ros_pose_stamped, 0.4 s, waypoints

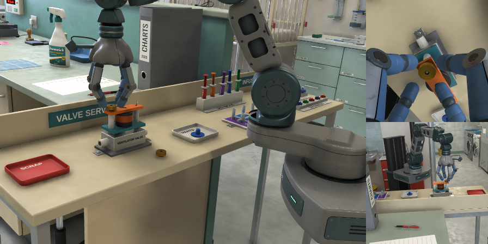R 613 -145 146, -1 0 -100, -49 -87 0, 42, tips 0 -31 157, 31 0 157, 0 30 158, -31 0 158. Base. Camera 437 852 439, -1 -94 -33, -100 -1 6
pose: {position: {x: 0.6132, y: -0.1449, z: 0.1459}, orientation: {x: -0.967, y: 0.253, z: 0.004, w: 0.001}}
gripper: {position: 0.0424}
thumb: {thumb_x: 0.0000, thumb_y: -0.0309, thumb_z: 0.1574}
index: {index_x: 0.0306, index_y: 0.0000, index_z: 0.1575}
middle: {middle_x: 0.0000, middle_y: 0.0305, middle_z: 0.1575}
ring: {ring_x: -0.0306, ring_y: 0.0000, ring_z: 0.1577}
base: {forward: 0.0000, left: 0.0000, turn_left: 0.000}

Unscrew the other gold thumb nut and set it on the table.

pose: {position: {x: 0.6135, y: -0.1450, z: 0.1300}, orientation: {x: -0.966, y: 0.258, z: -0.001, w: 0.001}}
thumb: {thumb_x: 0.0000, thumb_y: -0.0314, thumb_z: 0.1579}
index: {index_x: 0.0305, index_y: 0.0000, index_z: 0.1577}
middle: {middle_x: 0.0000, middle_y: 0.0306, middle_z: 0.1575}
ring: {ring_x: -0.0310, ring_y: 0.0000, ring_z: 0.1578}
